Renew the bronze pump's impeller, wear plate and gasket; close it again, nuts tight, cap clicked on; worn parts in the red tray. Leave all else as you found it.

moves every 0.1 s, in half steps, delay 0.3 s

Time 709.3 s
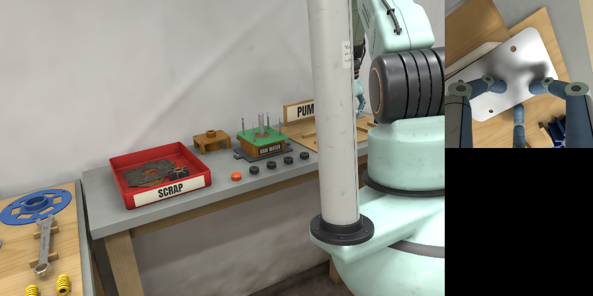C523 R608599544507600503581496442039t500471633i521512632m475514633e588487473

Ri496498500
Ri496498501
Ri496498500
Ri496498500
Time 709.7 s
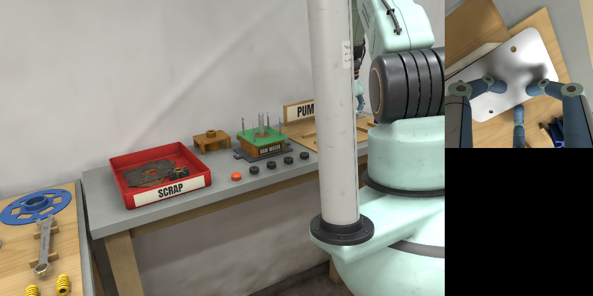C523 R608600544507600503581497442036t500471633i517510632m475515633e588487473

Ri496498500
R500504500i497498501
Ri497498501
Ri497498501
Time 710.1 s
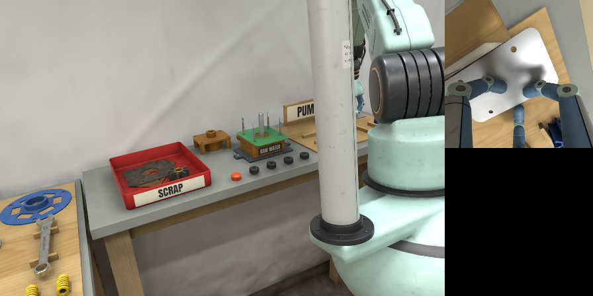C523 R608600544507600503581497442032t500472633i512507632m475515632e588487473

Ri497498501
Ri497498501
Ri497498501
Ri497498501
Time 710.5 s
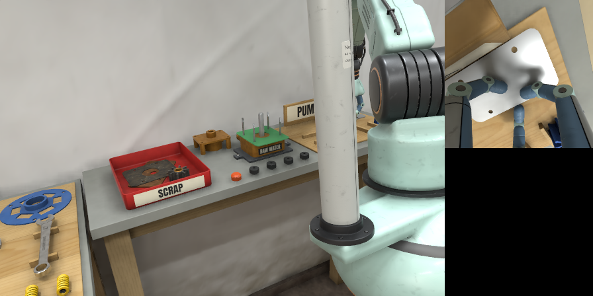C523 R608600544507600503581497442029t500472633i508505632m475515632e588487473

Rt500506499i498499499m504497499
Rt500511495i493496493m511493494
Rt500516492i488493488m518489489
Rt500516491i487492487m519487487
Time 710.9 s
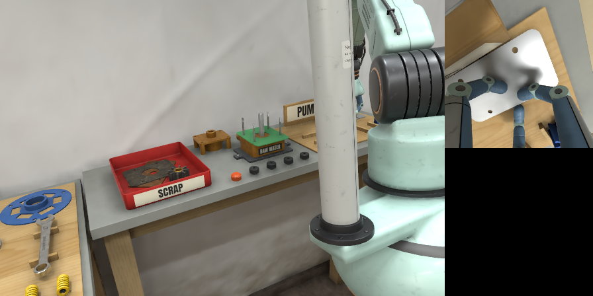C523 R608600544507600503581497442026t500472633i504503631m475515632e588487473

Rt500517492i491494493m519485487
Ri496498499m518482487
Rt500515492i500500502
Rm516479487
